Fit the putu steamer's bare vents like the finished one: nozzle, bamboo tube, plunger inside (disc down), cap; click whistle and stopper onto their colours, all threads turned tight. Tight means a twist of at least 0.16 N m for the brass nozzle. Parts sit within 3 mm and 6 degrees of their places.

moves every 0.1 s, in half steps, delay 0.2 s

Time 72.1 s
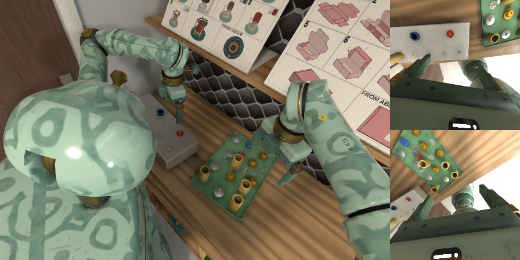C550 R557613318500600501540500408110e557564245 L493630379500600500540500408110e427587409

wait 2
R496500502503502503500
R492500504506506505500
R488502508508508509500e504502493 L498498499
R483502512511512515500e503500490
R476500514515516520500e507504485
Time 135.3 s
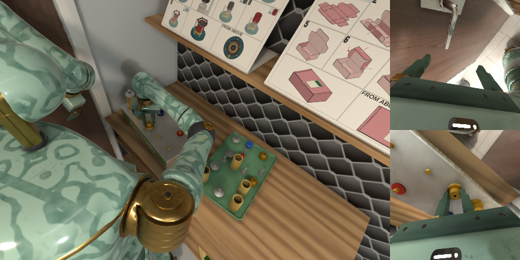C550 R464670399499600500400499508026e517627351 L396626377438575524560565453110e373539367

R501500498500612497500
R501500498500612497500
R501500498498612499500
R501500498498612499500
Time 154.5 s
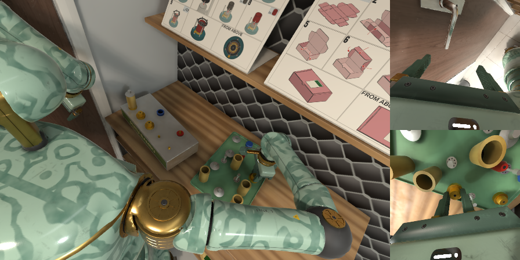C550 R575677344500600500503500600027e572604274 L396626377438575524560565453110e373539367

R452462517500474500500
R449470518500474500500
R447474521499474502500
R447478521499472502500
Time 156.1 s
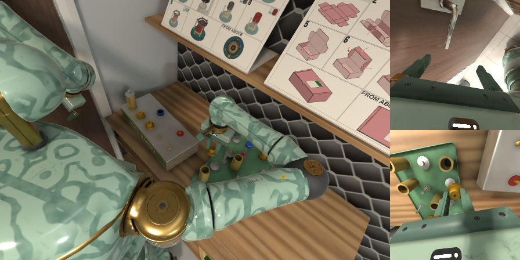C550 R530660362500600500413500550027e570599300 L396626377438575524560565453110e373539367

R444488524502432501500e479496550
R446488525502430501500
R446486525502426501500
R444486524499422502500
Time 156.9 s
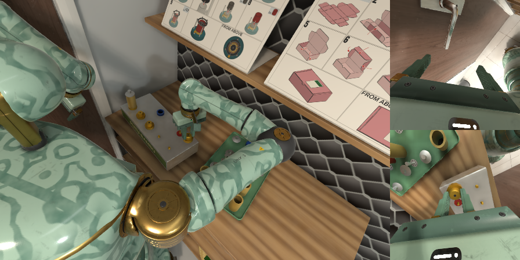C550 R506655373500600499416500446027e560600323 L396626377438575524560565453110e373539367

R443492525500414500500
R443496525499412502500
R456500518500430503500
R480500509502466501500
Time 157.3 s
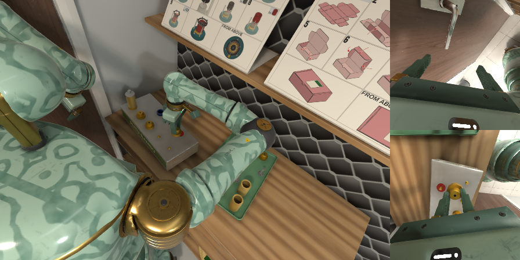C550 R492653379500600499474499404027e549605336 L396626377438575524560565453110e373539367

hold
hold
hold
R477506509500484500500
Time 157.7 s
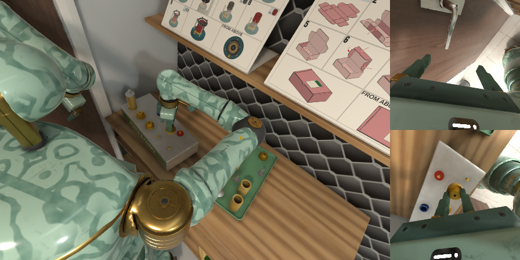C550 R489653380500600500489500401027e547607338 L396626377438575524560565453110e373539367

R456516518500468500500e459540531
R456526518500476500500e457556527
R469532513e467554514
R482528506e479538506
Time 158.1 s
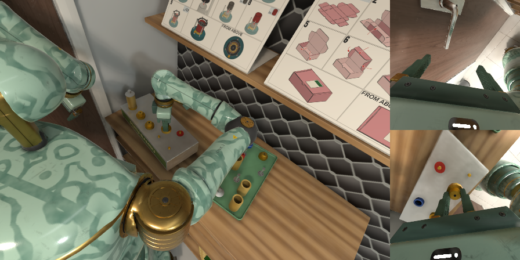C550 R483656383500600500503499400027e543610341 L396626377438575524560565453110e373539367

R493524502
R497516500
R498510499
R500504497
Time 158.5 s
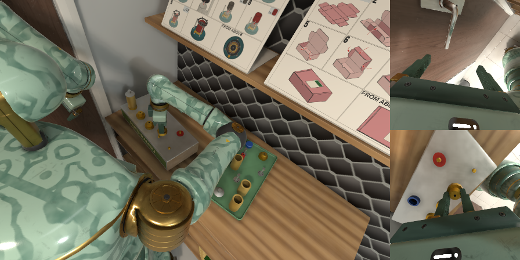C550 R480662384500600500504500400027e538619343 L396626377438575524560565453110e373539367

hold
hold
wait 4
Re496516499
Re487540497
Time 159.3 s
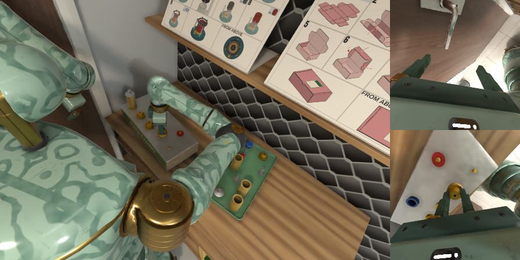C550 R480663384500600500504500400027e538620343 L396626377438575524560565453110e373539367

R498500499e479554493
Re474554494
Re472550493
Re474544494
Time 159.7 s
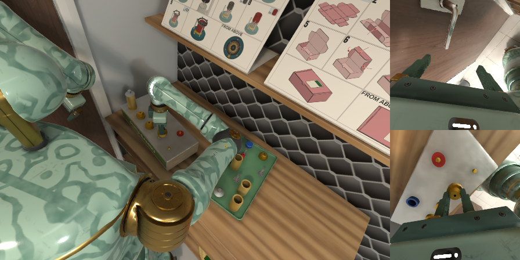C550 R480663384500600500504500400027e536627342 L396626377438575524560565453110e373539367

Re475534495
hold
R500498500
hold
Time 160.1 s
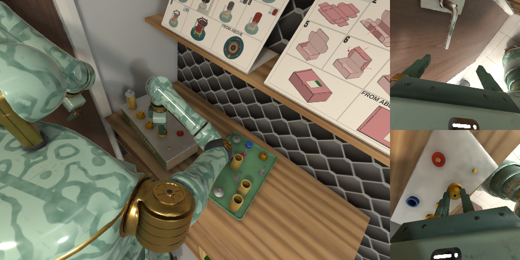C550 R480663384500600500504500400027e530637340 L396626377438575524560565453110e373539367

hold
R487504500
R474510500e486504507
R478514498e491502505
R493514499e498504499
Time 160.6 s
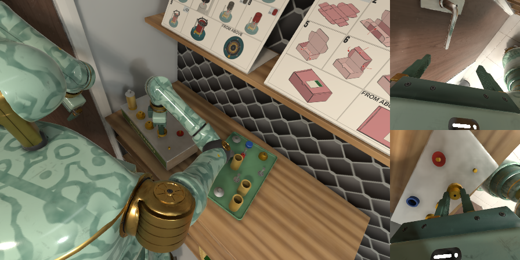C550 R479663385500600500503500400027e529637341 L396626377438575524560565453110e373539367

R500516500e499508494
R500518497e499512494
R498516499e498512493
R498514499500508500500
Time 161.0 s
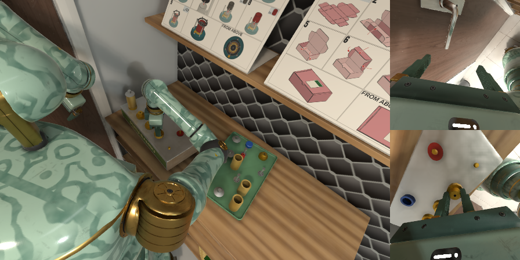C550 R477667385500600500503500400027e528639341 L396626377438575524560565453110e373539367

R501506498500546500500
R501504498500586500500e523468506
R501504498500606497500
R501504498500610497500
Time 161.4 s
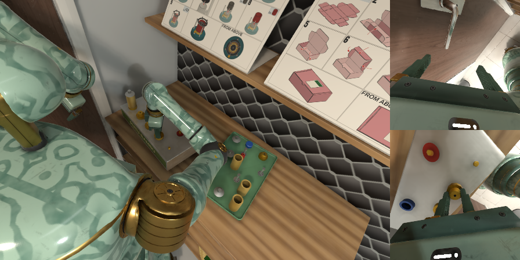C550 R476669384500600500481500402027e530637341 L396626377438575524560565453110e373539367

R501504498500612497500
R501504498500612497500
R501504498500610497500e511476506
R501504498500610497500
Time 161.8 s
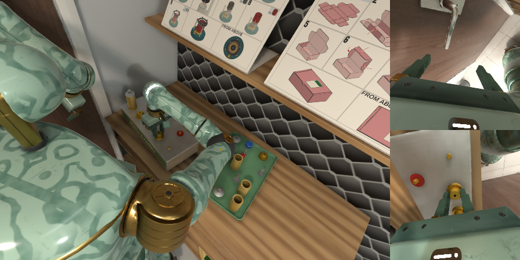C550 R476669385500600500416500446027e534629342 L396626377438575524560565453110e373539367

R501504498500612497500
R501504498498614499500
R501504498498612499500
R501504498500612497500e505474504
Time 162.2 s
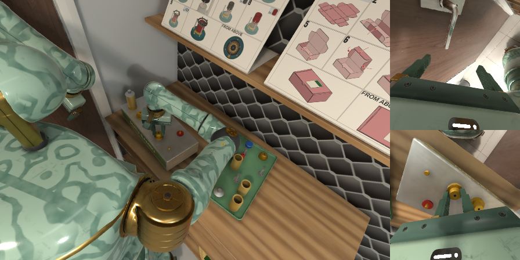C550 R476669385499600500401499514027e535624343 L396626377438575524560565453110e373539367

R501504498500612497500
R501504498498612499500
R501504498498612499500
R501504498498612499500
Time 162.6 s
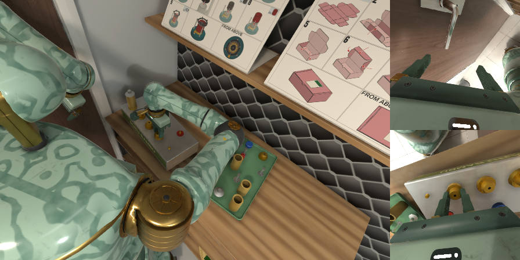C550 R476669385499600501452499588027e537616344 L396626377438575524560565453110e373539367

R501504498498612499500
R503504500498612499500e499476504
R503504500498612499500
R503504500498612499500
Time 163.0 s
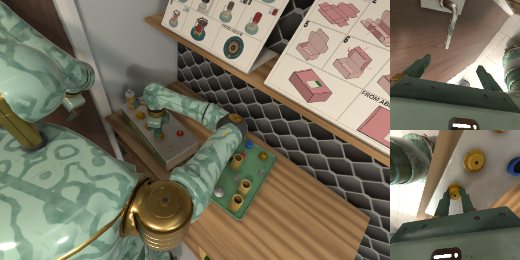C550 R476669385499600501522499598027e538611345 L396626377438575524560565453110e373539367

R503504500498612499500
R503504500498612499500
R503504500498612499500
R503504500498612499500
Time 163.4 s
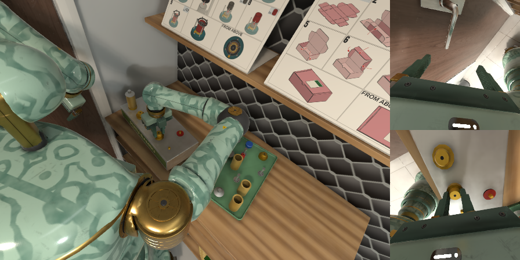C550 R476669385500600501586500550027e537605346 L396626377438575524560565453110e373539367

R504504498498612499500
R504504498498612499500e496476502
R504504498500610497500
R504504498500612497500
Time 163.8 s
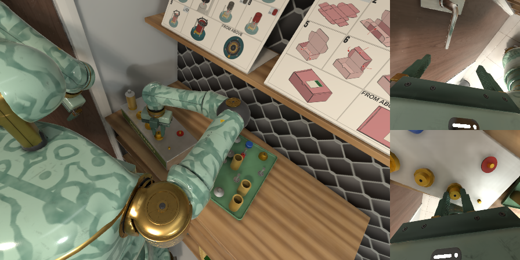C550 R476669384500600500592500462027e536597347 L396626377438575524560565453110e373539367

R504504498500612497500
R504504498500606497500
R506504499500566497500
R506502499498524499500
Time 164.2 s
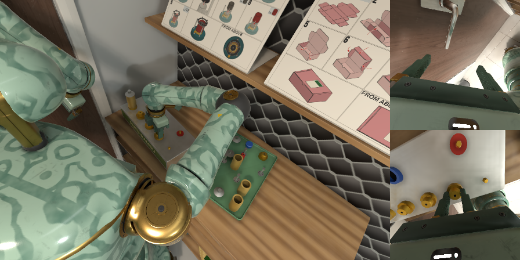C550 R476669385499600500544501410027e534592347 L396626377438575524560565453110e373539367

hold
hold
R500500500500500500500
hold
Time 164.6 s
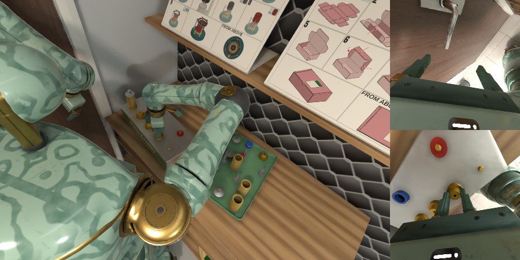C550 R476669385499600500516501401027e533589347 L396626377438575524560565453110e373539367

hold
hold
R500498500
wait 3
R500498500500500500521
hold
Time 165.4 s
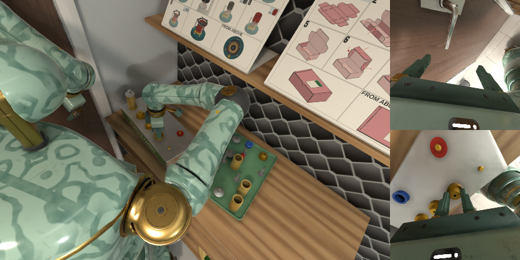C550 R476669385499600500516501401027e533589347 L396626377438575524560565453110e373539367

R498500499
hold
hold
R501500498498472499500
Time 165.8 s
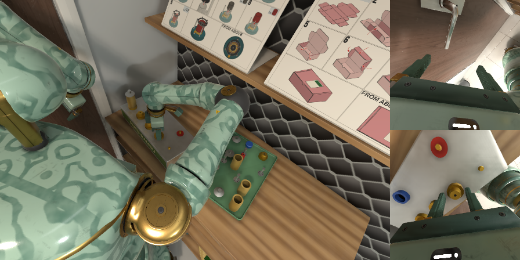C550 R476669385499600500516501401048e533589348 L396626377438575524560565453110e373539367

R504502498498428499500
R504502498500400500500
R501500498500392500500
R500498500500390500500
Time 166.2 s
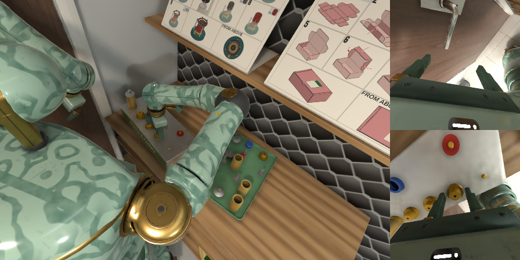C550 R476670385500600500549500413048e533591348 L396626377438575524560565453110e373539367

R500496500500392500500
R500496500499392502500
R498498499499390502500
R498500499500390503500
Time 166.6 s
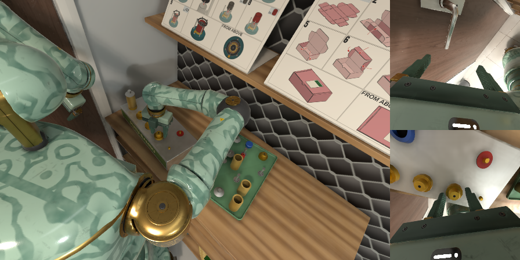C550 R477669385500600500599500486048e536599347 L396626377438575524560565453110e373539367

R498500499502392501500
R500500500500390500500e503536497
R500500500500390500500
R500500497500390500500
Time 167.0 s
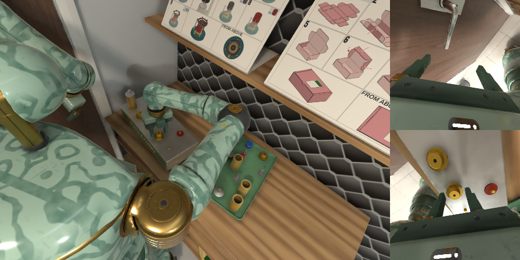C550 R476669385500600500578500562048e537606346 L396626377438575524560565453110e373539367

R500500497500390500500
R498500499500392500500
R500500500500392500500
R500500500499390502500e497536495
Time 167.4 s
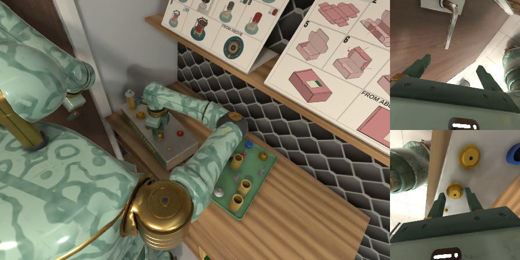C550 R477669384500600500518500598048e537611345 L396626377438575524560565453110e373539367

R498500499499390502500
R498500499502392501500
R498500499502392501500
R500500500500390500500
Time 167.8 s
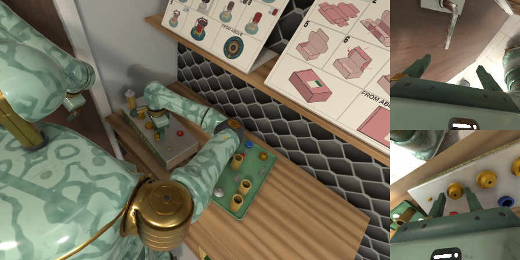C550 R476669384500600500440500580048e537618344 L396626377438575524560565453110e373539367

R500500500500392500500e491532495
R498500499500420500500
R500500497500464500500
hold
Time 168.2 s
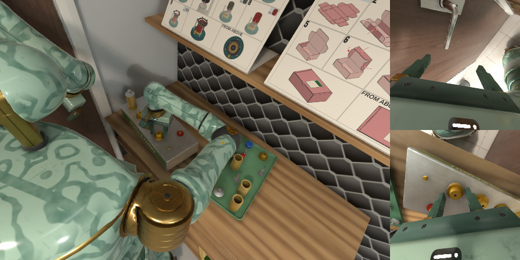C550 R476670385500600500400500509048e535625343 L396626377438575524560565453110e373539367

R500498500
R500498500500500500460
R500500500500500500460
R500500500500500500460
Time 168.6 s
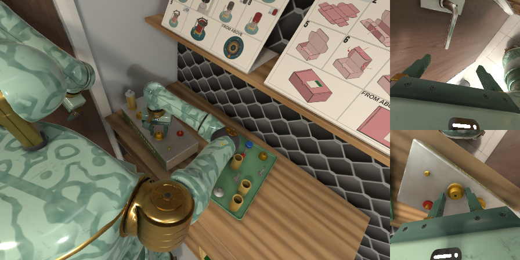C550 R477670384500600500400500506048e535625343 L396626377438575524560565453110e373539367

R501500498500500500474
hold
R501500498500530500500
R501500498501574498500
R501500498501602498500
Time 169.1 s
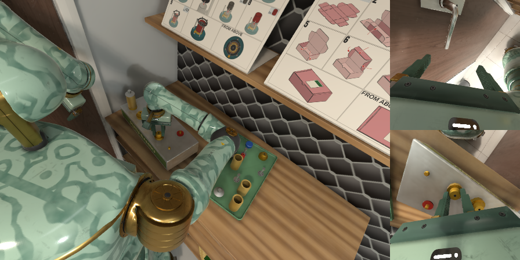C550 R476670384500600499400500505026e535625343 L396626377438575524560565453110e373539367

R501500498501610498500e506474505
R501500498500612497500
R501500498498610499500
R501500498500610497500
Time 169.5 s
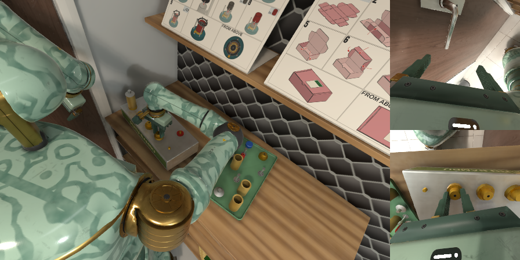C550 R476670384500600500432500573026e537619344 L396626377438575524560565453110e373540367

R501500498500612497500
R503500500498612499500e502474504
R503500500498610499500
R503500500498608499500
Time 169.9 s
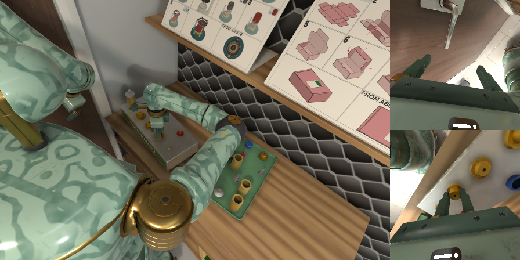C550 R476670385500600500497500600026e537613345 L396626377438575524560565453110e373539367

R503500500500612497500
R503500500500612497500
R503500500498610499500
R503500500498610499500
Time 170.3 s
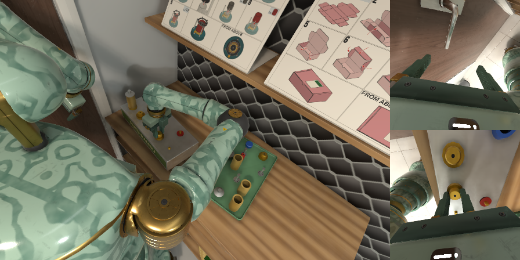C550 R476670385499600501571500570026e537607346 L396626377438575524560565453110e373540367

R503500500500612497500e495474503
R503500500500610497500
R503500500500612497500
R503500500500610497500
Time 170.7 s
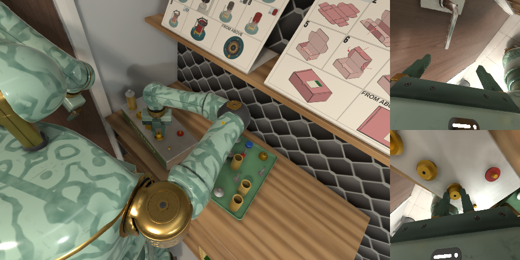C550 R476670385499600500600501495026e537601347 L396626377438575524560565453110e373540367

R504500498500608497500
R504500498498610496500
R504500498498610496500
R504500498500582497500
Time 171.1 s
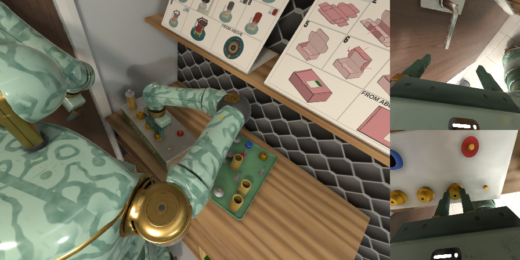C550 R476670385499600501564501423026e535594347 L396626377438575524560565453110e373540367

R504500498498536499500
R503500500498508499500
hold
R500500500500500500500
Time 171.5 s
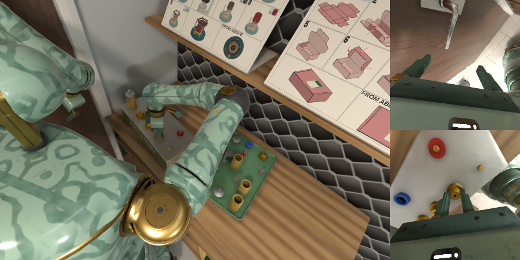C550 R476670385499600501512501401026e533588347 L396626377438575524560565453110e373540367

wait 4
R500500500500500500500
hold
hold
hold
R500500500500500500521
hold
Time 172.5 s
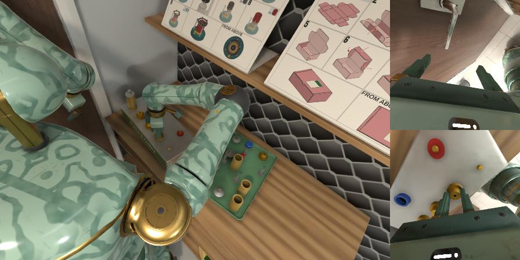C550 R476670385499600501511501401026e533588348 L396626377438575524560565453110e373540367

hold
hold
R500498497498486499500
R501498498498446499500
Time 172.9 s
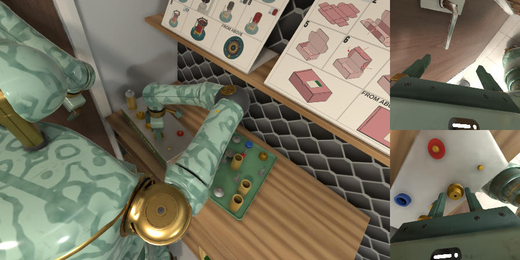C550 R476670385499600501511501401047e533588348 L396626377438575524560565453110e373540367

R503498500500410500500
R503498500500398500500
R500500497500396500500
R498500499500394500500
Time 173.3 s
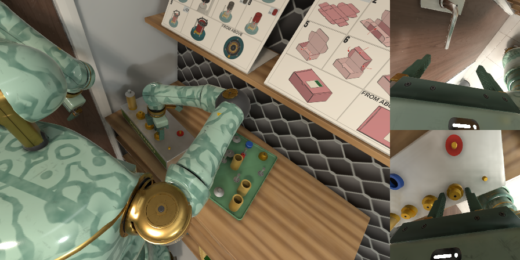C550 R477670385500600500562500422047e534593347 L396626377438575524560565453110e373540367

R500500500500394500500
R500498500499394502500
R498500499499394502500
R498500499500396500500
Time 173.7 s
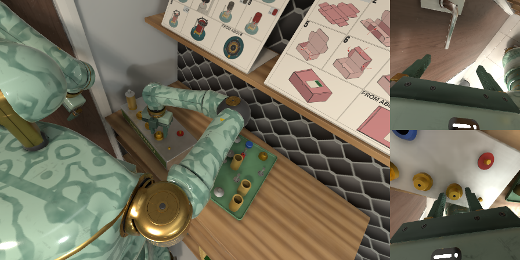C550 R477670385500600500598500480047e536598347 L396626377438575524560565453110e373540367

R498500499500394500500
R500500500499396502500e508536494
R500500500499396502500
R501500498502394501500
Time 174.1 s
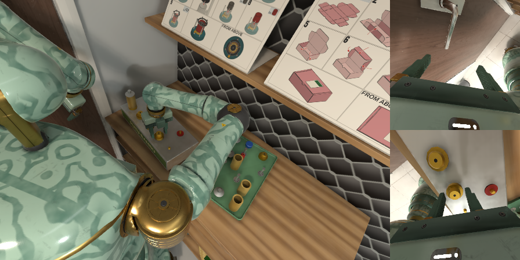C550 R476670384500600500584500555047e537604346 L396626377438575524560565453110e373540367

R498500499502394501500
R498500499500394500500
R498500499500394500500
R498500499500394500500
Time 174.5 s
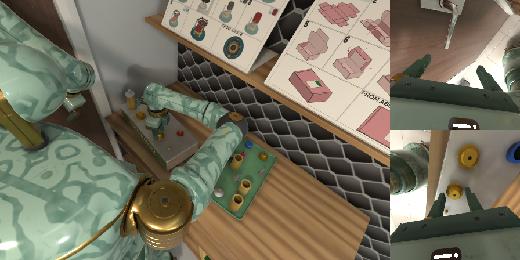C550 R477670385500600500520500598047e538611345 L396626377438575524560565453110e373540367

R500498500500396500500e497534495
R500498500500394500500
R498500499499394502500
R498500499499394502500
